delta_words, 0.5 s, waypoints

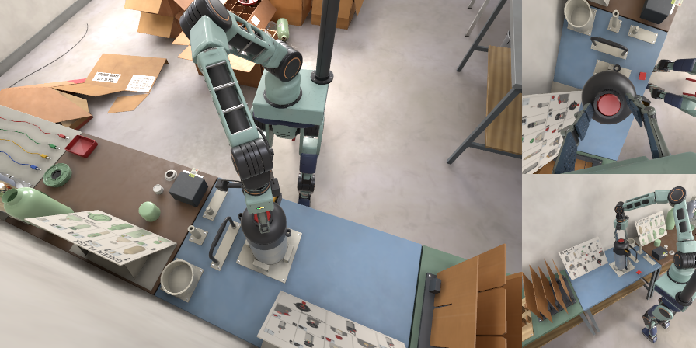R -63 719 287, -2 100 -1, -17 1 99, 73. Base. Camera 1071, -8 86 50, 100 9 0

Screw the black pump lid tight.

R right 1 away 1 tipaway 1 ccw 58 B500500500
